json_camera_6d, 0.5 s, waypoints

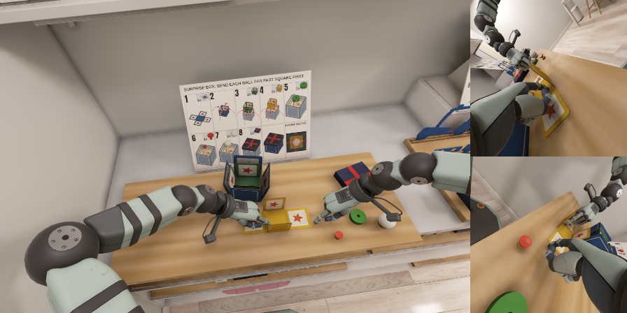R 288 175 707, 12 60 79, -99 14 4, 0, tips 28 65 80, 24 92 102, 5 33 53, -9 31 49. L 46 201 715, 17 59 79, -98 18 8, 0, tips 28 -66 79, 25 -92 102, 4 -33 53, -8 -32 49. Base. Camera 715, -5 -61 -79
{"right": {"position": [0.288, 0.175, 0.707], "rotation": [0.088, 0.790, -0.607, -0.989, 0.141, 0.040], "gripper": 0.000, "thumb": [0.028, 0.065, 0.080], "index": [0.024, 0.092, 0.102], "middle": [0.005, 0.033, 0.053], "ring": [-0.009, 0.031, 0.049]}, "left": {"position": [0.046, 0.201, 0.715], "rotation": [0.091, 0.785, -0.613, -0.981, 0.177, 0.082], "gripper": 0.000, "thumb": [0.028, -0.066, 0.079], "index": [0.025, -0.092, 0.102], "middle": [0.004, -0.033, 0.053], "ring": [-0.008, -0.032, 0.049]}, "base": [0.000, 0.000, 0.000]}

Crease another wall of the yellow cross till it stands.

{"right": {"position": [0.288, 0.178, 0.710], "rotation": [0.087, 0.790, -0.607, -0.989, 0.140, 0.040], "gripper": 0.000, "thumb": [0.028, 0.065, 0.079], "index": [0.024, 0.092, 0.102], "middle": [0.005, 0.034, 0.053], "ring": [-0.009, 0.031, 0.049]}, "left": {"position": [0.047, 0.207, 0.721], "rotation": [0.090, 0.785, -0.613, -0.981, 0.177, 0.083], "gripper": 0.000, "thumb": [0.028, -0.066, 0.079], "index": [0.024, -0.092, 0.102], "middle": [0.004, -0.033, 0.053], "ring": [-0.008, -0.032, 0.050]}, "base": [0.000, 0.000, 0.000]}
